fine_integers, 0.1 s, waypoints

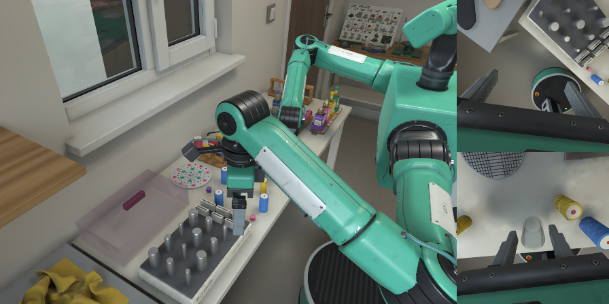R 434 29 45, 0 -1 -100, -10 -100 1, 51. L 420 556 314, 1 1 -100, 35 -94 -1, 110. Base. Camera 255 1016 783, 31 -77 -56, -93 -38 0
43379,2924,4540,31290,-1503,61,5118,41995,55588,31407,-30802,-5496,-204,11000,0,0,0

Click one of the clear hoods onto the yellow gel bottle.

43373,2927,4015,31279,-1454,119,5118,41980,55554,31430,-30862,-5505,-230,11000,-11,29,-4
